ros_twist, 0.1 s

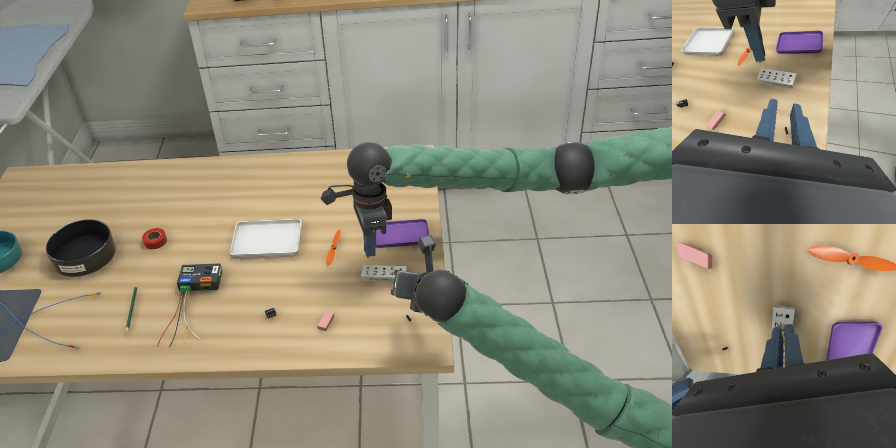R 1006 -372 873, 7 9 -99, 7 -99 -9, 5. L 944 -223 906, 11 -80 -59, -94 11 -31, 20. Camera 1120 818 1952, -3 -77 -64, -99 12 -10

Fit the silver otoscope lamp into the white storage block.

right_twist: {linear: {x: 0.007, y: -0.005, z: -0.041}, angular: {x: -0.15, y: 0.20, z: -0.01}}
right_gripper: {position: 0.007}
left_twist: {linear: {x: -0.045, y: 0.046, z: 0.023}, angular: {x: 0.20, y: 0.02, z: -0.02}}
left_gripper: {position: 0.020}
